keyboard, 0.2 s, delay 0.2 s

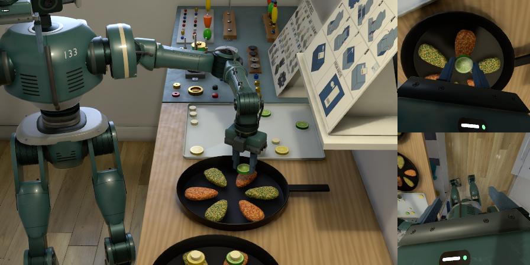R -442 539 1234, 0 100 0, -97 0 -24, 110. L 126 946 1324, -1 100 -1, 85 0 -53, 41. Base. Camera 1014, 0 53 85, 100 1 0

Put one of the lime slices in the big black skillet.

L> d5 f3 s45 x2
